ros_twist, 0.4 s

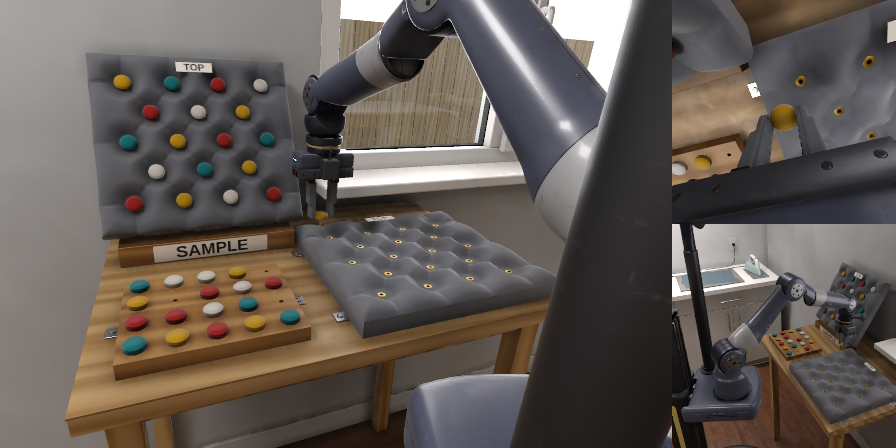R 583 284 76, 0 1 -100, 37 -93 -1, 28. Base. Camera -195 273 359, 93 -2 -37, -1 -100 5

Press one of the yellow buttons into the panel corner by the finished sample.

twist: {linear: {x: 0.061, y: -0.043, z: 0.000}, angular: {x: 0.00, y: 0.00, z: 0.00}}
gripper: {position: 0.021}
cmd_vel: {linear: {x: 0.000, y: 0.000}, angular: {z: 0.000}}
